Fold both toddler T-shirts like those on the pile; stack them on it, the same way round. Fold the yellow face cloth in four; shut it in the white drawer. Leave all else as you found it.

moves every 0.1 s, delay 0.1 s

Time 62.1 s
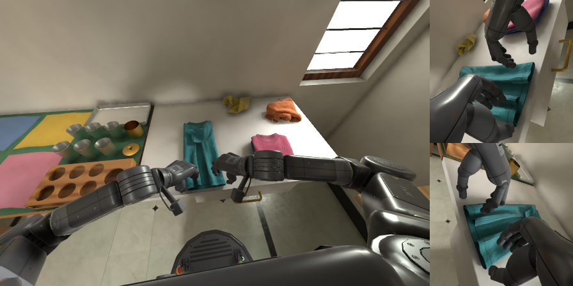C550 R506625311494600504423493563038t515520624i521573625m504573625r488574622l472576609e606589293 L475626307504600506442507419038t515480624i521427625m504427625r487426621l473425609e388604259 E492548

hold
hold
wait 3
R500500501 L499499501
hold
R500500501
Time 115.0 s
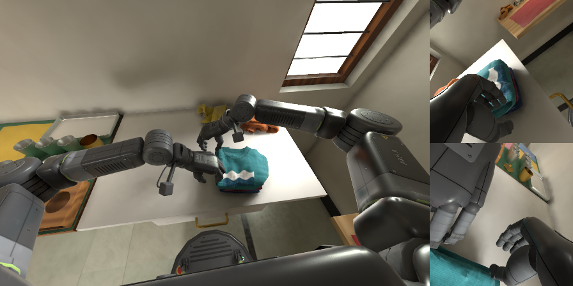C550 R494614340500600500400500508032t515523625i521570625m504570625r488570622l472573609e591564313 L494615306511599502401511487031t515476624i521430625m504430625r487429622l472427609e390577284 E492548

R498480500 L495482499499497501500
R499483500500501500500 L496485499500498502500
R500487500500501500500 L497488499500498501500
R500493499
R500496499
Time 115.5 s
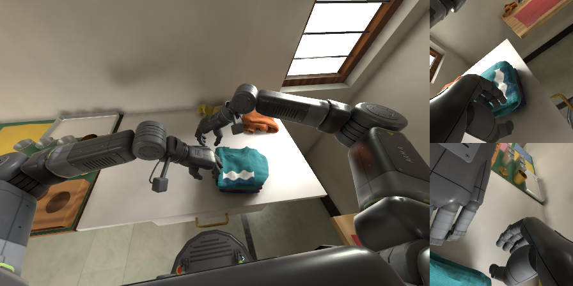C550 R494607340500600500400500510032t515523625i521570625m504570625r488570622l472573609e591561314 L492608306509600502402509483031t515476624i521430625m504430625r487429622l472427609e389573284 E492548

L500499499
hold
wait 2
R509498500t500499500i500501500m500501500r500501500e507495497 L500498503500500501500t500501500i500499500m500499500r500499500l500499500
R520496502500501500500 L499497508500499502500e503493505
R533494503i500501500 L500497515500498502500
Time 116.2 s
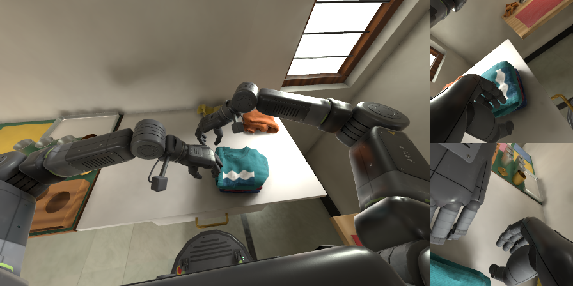C550 R496606340500600500401500510033t515523625i521570625m504571625r488571622l472573609e594559312 L492607307508600501402508482032t515477624i521430625m504430625r487429622l472427609e390572285 E492548

R541494503500501500500 L501497520499498503500t500501500i500499500
R545495502500501500500 L502497522499497503500
R545496501500501500500 L502497523500497503500
R544498500500501499500 L502498522500497503500
R542498500500502499500 L503498522500498503500
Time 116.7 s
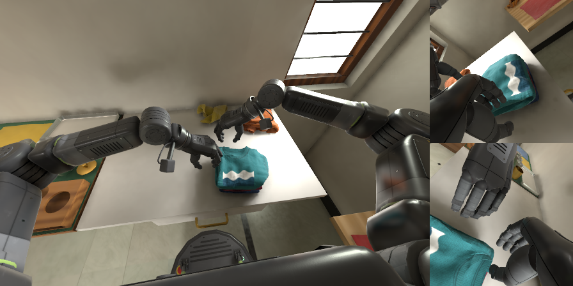C550 R516604342499600500401499512034t515522625i521571625m504571625r488571622l472573609e609559301 L492607317503600501403503478033t515477624i521429625m504429625r487428622l472426609e394569290 E492548

R541499499 L505499522500498502500
R540502497 L507501522500497502500
R540507494e521498474 L510504523500496501500
R539512492500499500500e520498473 L515507523
R539517489e519498472 L520511524500497500500
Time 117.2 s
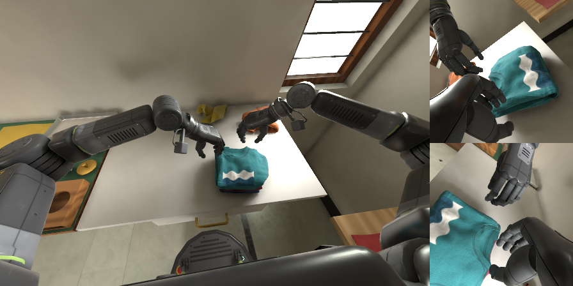C550 R537606341500600500401500514034t515522625i521571625m504571625r488571622l472573609e620558288 L496608329500600500404500473033t515478624i521429625m504429625r487428622l472426609e402569295 E492548

R537520487500499500500 L522513523501497500500
R530519488 L520512519501497500500
R521514491 L515508514501498500500
R510507494 L507504507
R503502497
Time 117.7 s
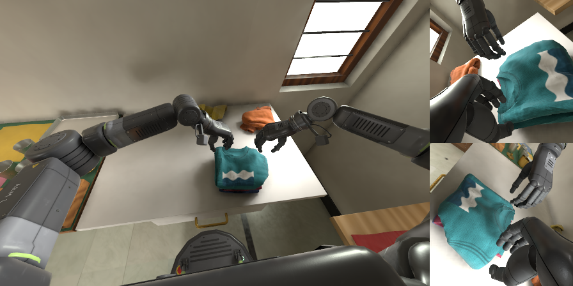C550 R552615336499600500401499512034t515522625i521571625m504571625r488571622l472573609e626558277 L505613339499600500405499469033t515478624i521429625m504429625r487428622l472426609e412571300 E492548

hold
hold
hold
R500501499500500502500 L500501499500500499500
R500505498501500504500 L500503499
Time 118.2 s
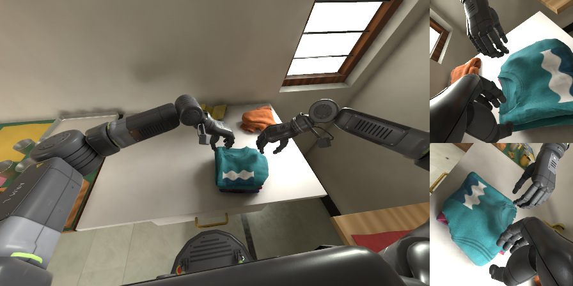C550 R553615336500600500401500512034t515522625i521571625m504571625r488571622l472573609e626558277 L506613339500600500405500469033t515478624i521429625m504429625r487428622l472426609e412572299 E492548

R500509498501500507500 L499507500501500498500
R500512498501500510500 L498509500501500498500e497504497
R500513498501500511500 L498510499501499497500
R501514497502500511500 L499510499
R501514497502500511500 L499511499501500497500
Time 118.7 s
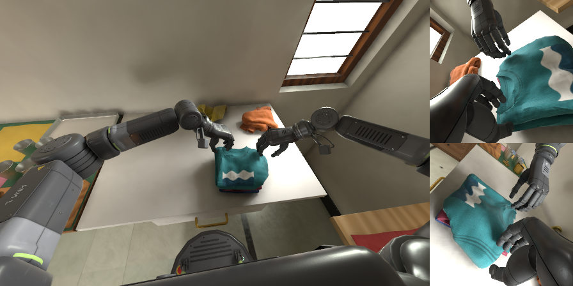C550 R552621335485599502402485512034t515522625i521571625m504571625r488571622l472573609e628560273 L505618340503600501405503469033t515478624i521429625m504429625r487428622l472426609e411575298 E492548

R500513497502500511500 L499510500
R500511498501500509500 L498508500501500498500
R500508499501500506500 L498505500
R500504499501500503500 L499502500500500499500
hold
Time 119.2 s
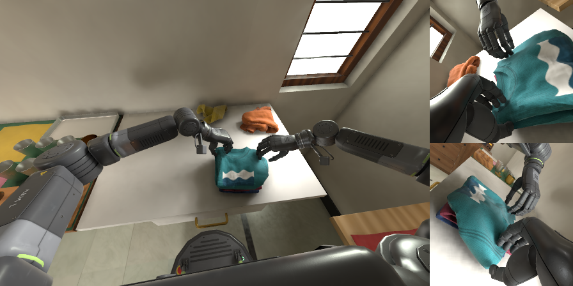C550 R552627335470595504405470511034t515522625i521571625m504571625r488571622l472573609e628563272 L505623340506600502405506469033t515478624i521429625m504429625r487428622l472426609e410578297 E492548

hold
R499499499500500500500
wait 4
R498498498
hold
hold
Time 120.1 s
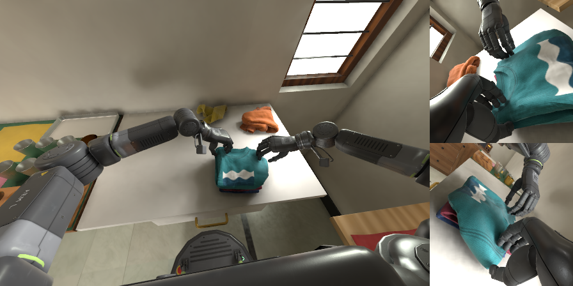C550 R552627335469595504406469511034t515522625i521571625m504571625r488571622l472573609e628563272 L505623340506600502405507469033t515478624i521429625m504429625r487428622l472426609e410578297 E492548

R499499499
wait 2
Rt500506500i500495500m500495500r500494499l500495500 Lt500495500i500504500m500505500r500505500l500506500
hold
Ri500495500m500495500r500494500l501495500 Lt500495500i500504500m500505500r500505500
Rt500505500i500495500m500495500r500495500l501495500 Lt500495500i500504500m500505500r500505500l500505500
R499499499t500505500i500495500m500495500r500496500l500495500 Lt500496500i500504500m500505500r500505500l500505500
Ri500495500m500495500r500495500l500495500 Lt500496500i500504500m500505500r500505500l500505500
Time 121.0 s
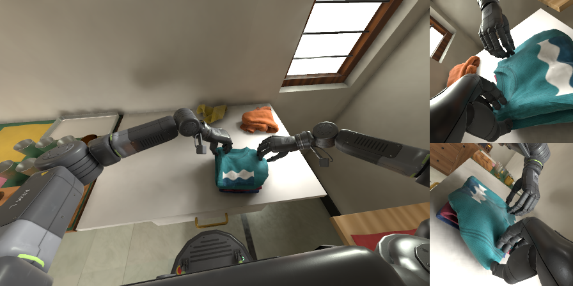C550 R552627335469595504406469511020t515529625i521565626m504565625r488564622l473566609e628563272 L505623340506600502405507469022t515471624i521434625m504436625r487435622l472434609e410578297 E492548

Rt500505500i500495500m500495500r500495500l500495500 Lt500496500i500505500m500505500r500505500l500505500
Rt500505500i500494500m500495500r500495500l500495500 Lt500495500i500505500m500505500r500505500l500504500
Rt500505500i500494500m500495500r500495500l500495500 Lt500495500i500505500m500505500r500505500l500505500
Rt500505500i500494500m500495500r500495500l500495500 Lt500495500i500505500m500506500r500506500l500505500
Rt500505500i500494500m500495500r500495500l500495500 Lt500495500i500505500m500506500r500506500l500505500
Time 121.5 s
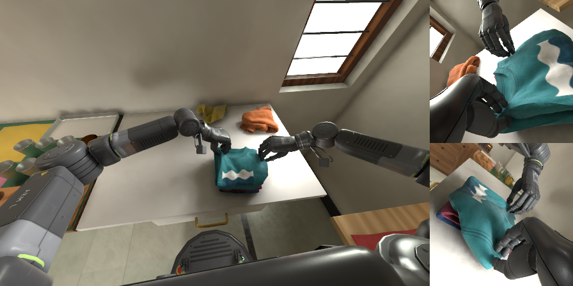C550 R552627335469595504406469511005t515536625i521557626m504557625r488556622l472559609e628563272 L505623340506600502405507469009t515465625i521440626m504443626r487443622l472441609e410578297 E492548

Rt500505500i500494500m500495500r500495500l500495500 Lt500495500i500506500m500506500r500506500l500505500
Rt500506500i500493499m500494500r500495500l500494500 Lt500494499i500506499m500506499r500506500l501505500
Rt500506500i500494499m500494500r500495500l500494500 Lt500493499i500507499m500507499r500506500l501505500
Rt500506499m500495499r500496500 Lt500492499i500507499l500505500
Rt501511496i499493497 Lt500496499i500507499l500503500
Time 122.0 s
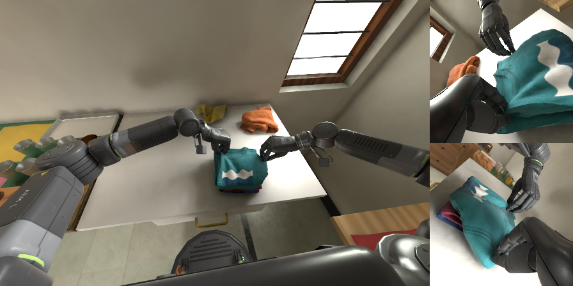C550 R552627335469595504406469511000t514541626i521551626m504549626r488549622l472550610e628563272 L505623340506600502405507469002t515464626i521445626m504448627r487452622l473449609e410578297 E492548

Rt503529488i498483493m501492496 Li500508498
Rt506543476i497475487m502488493 Lt501485495i499508497m501506497
Rt507545473i497472485m502487492 Lt503468487i498515493m501510494
Lt506454475i497523488m502514491
Lt506451472i497526487m502516491
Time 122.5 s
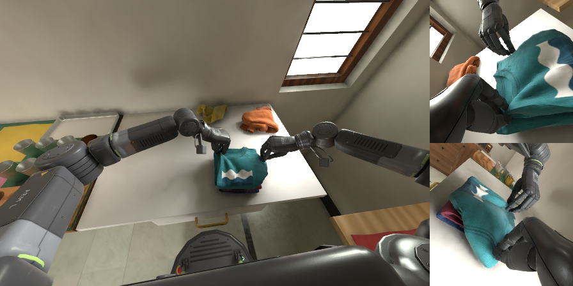C550 R552627335469595504406469511000t513550623i522550625m502548625r488547622l472549609e628563272 L505623340506600502405507469000t515463626i522446626m503450627r487453622l472451609e410578297 E492548

Rt508538476i496474486 Li497527486
hold
hold
Ri496475486m503486492 Lm502517490
hold
hold
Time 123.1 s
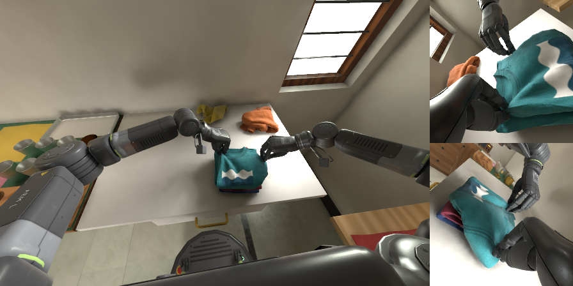C550 R552627335469595504406469511000t513551623i522548625m503549626r488547622l472549609e628563272 L505623340506600502405507469000t515459625i521445627m504449628r487453622l472451609e410578297 E492548

hold
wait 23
R498499499
hold
hold
hold
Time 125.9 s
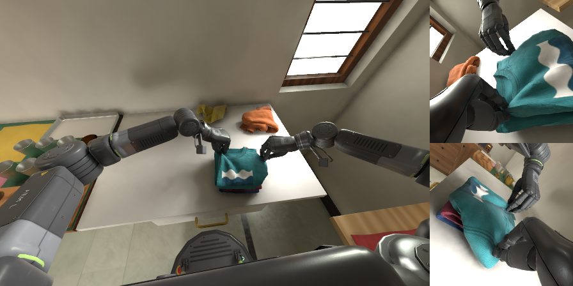C550 R552627335469595504406469511000t513551623i522548625m504549626r488547622l472549609e628563272 L505623340506600502405507469000t515459625i521444627m503449628r487453622l472451609e410578297 E492548

L500500499
hold
R499499499
hold
hold
hold
hold
hold
hold
hold
hold
R499499499
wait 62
R499496499499503499500
R499494500499507497500t506527484i497484492m501493495r499505501l499505501
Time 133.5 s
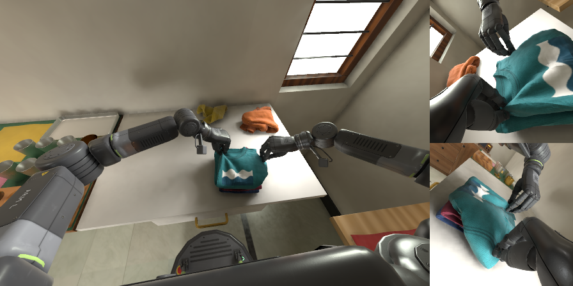C550 R551627335470595504406470513000t513551623i522548625m504549626r488547622l472549609e628563272 L506623340506600502405507469000t515457624i522444627m504450627r487453622l472451609e410578297 E492548

R500491500498511495500t503499498i500504499m500512502r499518502l498513501
R500489501498514494500t502473502i500524502m500521500r499526500l499525500
R500488501498516494500t502468502i499524500m499521500r500520499l501523499
R500489501498516494500t502470503m500514499r501510498
R500490501497516493500t500485500i499509499m500509499r501506499l502507499
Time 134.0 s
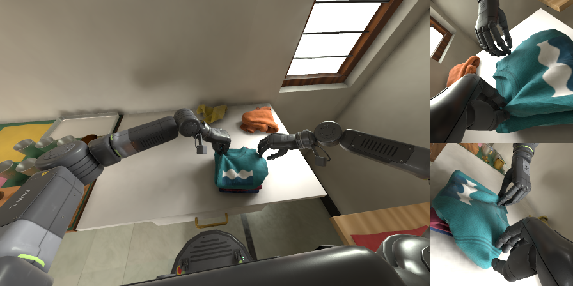C550 R552623336480598506409479536032t515524625i522572626m503570626r487572622l472575609e630559268 L506623340506600502405507469000t515457624i522444627m504450627r487453622l472451609e411578297 E492548

R499491501497516493500l501503500
R498493500497517493500
R498495500497517494500
R498497500498517496500
R499498500498517497500
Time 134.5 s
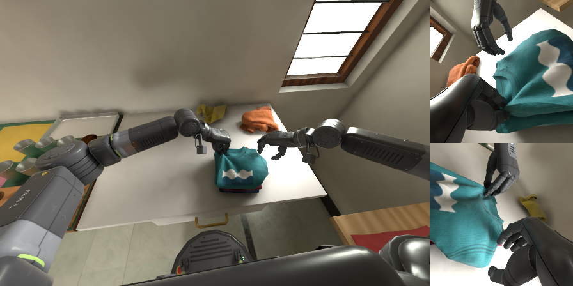C550 R552620336493600505421491561041t515519624i521575626m504575625r487576621l472578609e630557268 L506623340506600502405507469000t515457624i522444627m504450627r487453622l472451609e411578297 E492548

R499499499498518498500
R498499499498518499500
R498499499499518499500
R498499499499518499500
R498499499498518499500
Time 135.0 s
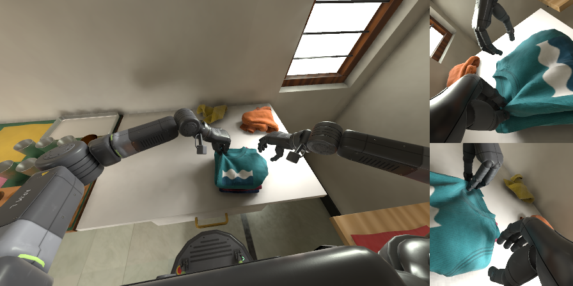C550 R552621336496600504443495582041t515519624i521575626m504575625r487576621l472578609e630558268 L506623340506600502405507469000t515457624i522444627m504450627r487453622l472451609e411578297 E492548

R498499500498518499500
R497499500498518499500
R497500499498517499500
R497500499499517499500e494503513
R497500499499517499500
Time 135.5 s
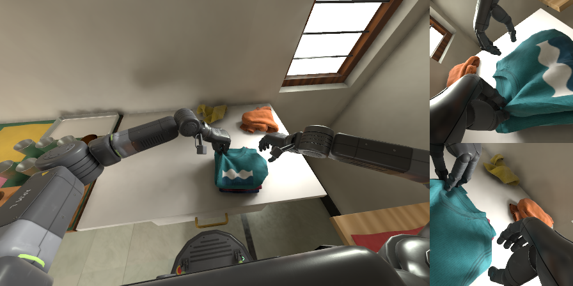C550 R552621336499600501470498595041t515519624i521575626m504575625r487576621l472578609e628560273 L506623340506600502405507469000t515457624i522444627m504450627r487453622l472451609e411578297 E492548

R497499499499515499500
R498500499499511499500
hold
R499499499
hold
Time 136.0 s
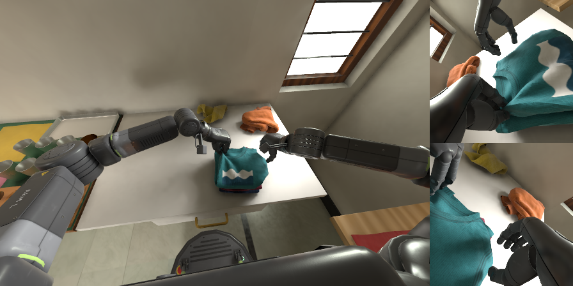C550 R551621336500600501486499599041t515519624i521575626m504575625r487576621l472578609e626562277 L506623340506600502405507469000t515457624i522444627m504450627r487453622l472451609e411578297 E492548

R499498499500500500500
hold
R498500499499501500500
R496503500499503500500
R495507500498505499500
R494511501497506499500
R496513501497506500500
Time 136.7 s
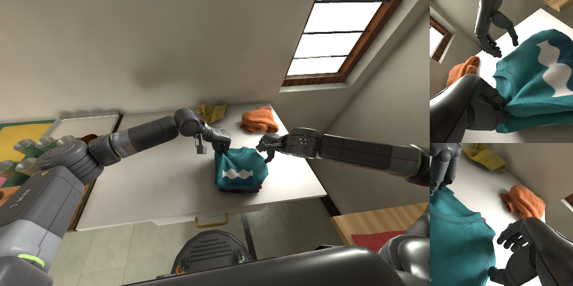C550 R550624336500600498491502600041t515519624i521575626m504575625r487576621l472578609e624564281 L506623340506600502405507469000t515457624i522444627m504450627r487453622l472451609e411578297 E492548

R498514500
R499515499499501500500
R499515499
R499513499
R499510499
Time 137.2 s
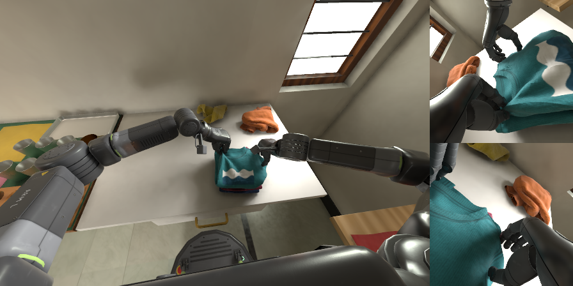C550 R549631337500600495495505600041t515519624i521575626m504575625r487576621l472578609e622567283 L506623340506600502405507469000t515457624i522444627m504450627r487453622l472451609e411578297 E492548

R499507499499500500500t500499500
hold
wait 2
Rt499499501
Rt500502501i500497500m500498500r500497500l500498500
R500501498t500504500i500495500m500495500r500495500l500496500
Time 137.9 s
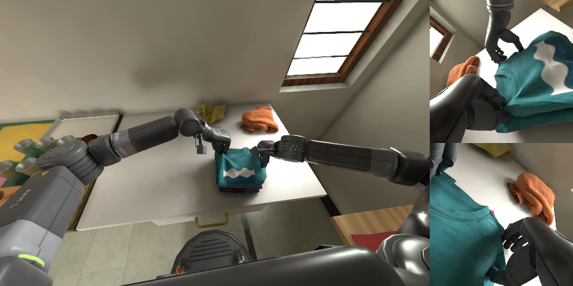C550 R549633337500600494495506600041t515519624i521575626m504575625r487575621l472578609e622567283 L506623340506600502405507469000t515457624i522444627m504450627r487453622l472451609e411578297 E492548

R500502497t500505500i500495500
R500502497t500505500i500494500m500495500r500495500l500496500
R499502497500500499500i500494500m500495500r500495500l500496500
Rt500505500i500494500m500495500r500495500l500495500
Rt500505500i500494500m500495500r500495500l500495500
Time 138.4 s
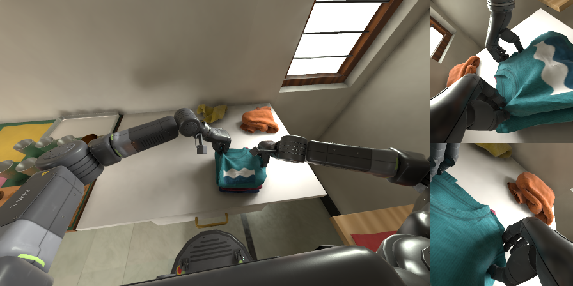C550 R549633336500600494495506600029t515523625i521566626m504567625r487567621l472571609e622567283 L506623340506600502405507469000t515457624i522444627m504450627r487453622l472451609e411578297 E492548

R500502498500500500500t500505500i500494500m500495500r500495500l500495500
Rt500506500i500494500m500495500r500495500l500494500
R500502498499500500500t500506500i500494500m500495500r500495500l500494500
Rt500507499i500494499m500495500r500495500l500494500
Rt500501499i500494499m500495500r500495500l500494500
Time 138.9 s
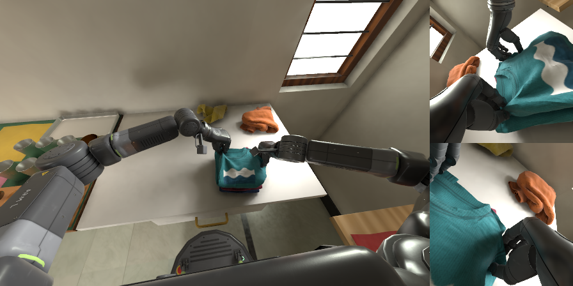C550 R549633335500600492495508600017t515526625i521557626m504560625r487560621l472562610e622567283 L506623340506600502405507469000t515457624i522444627m504450627r487453622l472451609e411578297 E492548

R500502499i500494500m500495500r500495500l500494500
R500502499500500499500m500495500r500495500l501494500
R499502498t500501500i500495500m500495500r500495500l501494500
Ri500494498m500495500r500495500l501494500
R499501498500500500500m500495500r500495500l500494500
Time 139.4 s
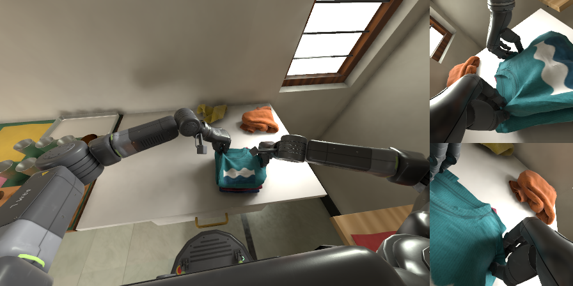C550 R549633335500600492495508600010t515527624i521550626m504552625r487552622l473553610e622567283 L506623340506600502405507469000t515457624i522444627m504450627r487453622l472451609e411578297 E492548

Rm500494500r500495500
Rt501510498i499497499m501498499r500496500
Rt503527491i498488495m501495496
Rt505541482i497480490m501491494
Rt506542479i498478488m501490494
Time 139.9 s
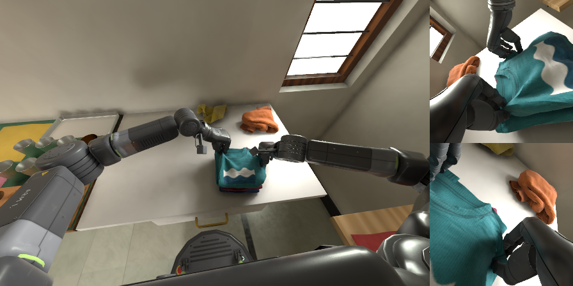C550 R549633335500600491495509599001t515532623i519548625m503548624r487547622l472549610e622567283 L506623340506600502405507469000t515457624i522444627m504450627r487453622l472451609e411578297 E492548

Rt506541479i499476487m502490494
Rt506540478i497475486m503489494
Rm503488494
Rt507539479
hold
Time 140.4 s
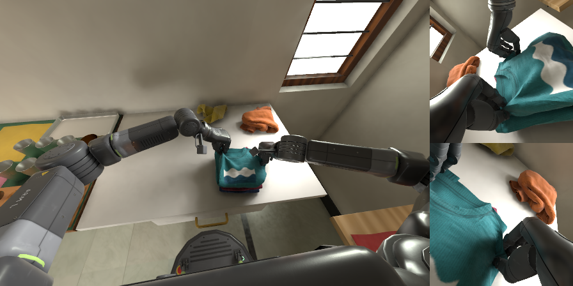C550 R549633335500600492495508600000t514537622i522549625m504548625r487547622l472549610e622567283 L506623340506600502405507469000t515457624i522444627m504450627r487453622l472451609e411578297 E492548

Rm502486493
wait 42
R501496499501497500500 L499494498502499500500
R501489498503494500500 L499488497503499500500
R502480498505490501500t507539479 L499480495504498500500
R503473497507487502500 L499474493505497501500
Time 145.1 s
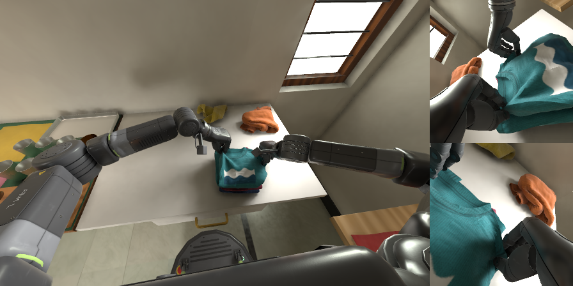C550 R550629334500600495487505599000t514537623i522550625m503548626r487547622l472549610e624565280 L506619339506600505406508468000t515457624i522444627m504450627r487453622l472451609e409576297 E492548

R503470496508485502500 L500471491506496501500
R503470496508485502500t507538478 L500471491506496501500
R502469497507485502500 L500471492506497500500
R502470497507485502500 L499471492507497500500e496483502
R502469497507486503500 L499471492507496500500
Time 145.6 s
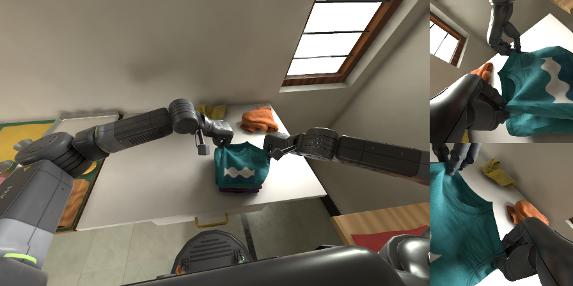C550 R551615334497600507462492592000t514538623i522550626m503548626r487547622l472549610e630558268 L506605336505599516408511463000t515457624i522444627m504450627r487453622l472451609e407569298 E492548

R502469496506486504500 L499471491508495501500
R502469496505486504500 L499470490508494501500
R502469497506486504500 L500470490508494501500
R502469498506487504500 L500471490508495500500
R502469498506487504500 L500470490508495500500
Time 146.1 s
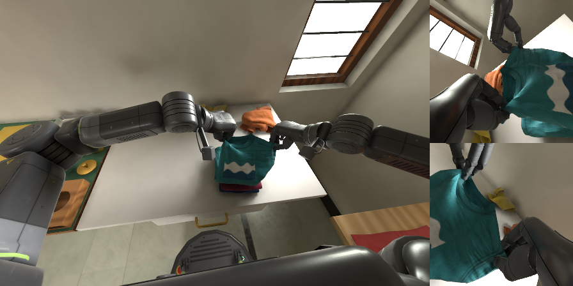C550 R552600333487598516443480579000t514538623i522550626m503548626r487547622l472549610e633552257 L506590332502595530411515456000t515457624i522444627m504450627r487453622l472451609e406562299 E492548

R501468497506487504500 L499470490508495501500
R501469497506487504500 L499471490508494501500
R501474498505489504500 L499475491506495500500
R500481498503491503500 L499482493505497500500i497530485
R499489499 L499490497
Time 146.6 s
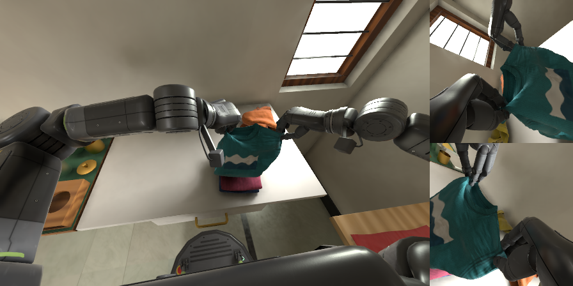C550 R553586332477595521430469565000t514538623i522550626m503548626r487547622l472549610e634550251 L506578329498591541415521451000t515457624i522444627m504450627r487453622l472451609e408555301 E492548

R499495500
hold
hold
hold
L499499499
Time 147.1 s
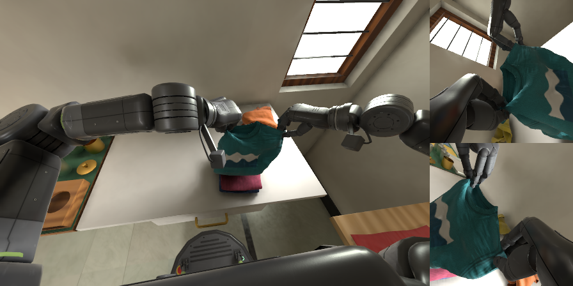C550 R553585332477595521429469564000t514538623i522550626m503548626r487547622l472549610e634550251 L506577328498591542415521451000t515457624i522444627m504450627r487453622l472451609e409554301 E492548

hold
R499500500
L498499500500499500500
R499500500
hold
